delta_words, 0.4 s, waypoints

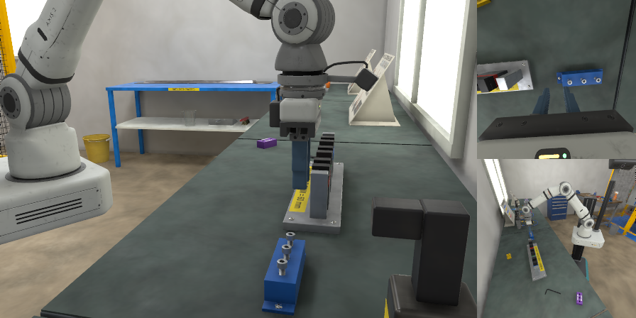R 89 194 584, 0 100 0, -26 0 -97, 27. Base. Camera 323, -1 27 96, 100 2 0

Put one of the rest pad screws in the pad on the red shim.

R left 39 down 39 near 106 tipnear 1 B500500500
